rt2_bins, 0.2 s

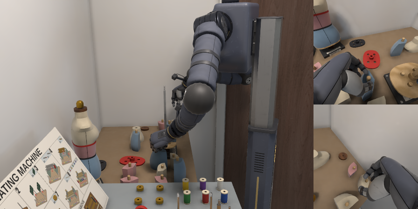R 380 -200 172, 12 17 -98, 77 -64 -2, 11, tips 15 28 124, 15 65 125, 6 44 74, -10 40 66, -22 39 59. L 298 205 104, 22 -50 -84, -92 -40 0, 10, tips 15 -29 124, 15 -65 125, 6 -43 74, -10 -40 66, -22 -39 59. Base. Camera -230 1330 680, 41 -86 -29, -91 -42 -3

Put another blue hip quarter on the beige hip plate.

0 128 128 128 128 128 128 226 128 128 128 128 128 128 128 128 128 128 128 128 128 128 128 128 127 126 128 128 128 231 128 131 129 128 126 129 128 128 129 128 128 128 128 128 129 128 128 128
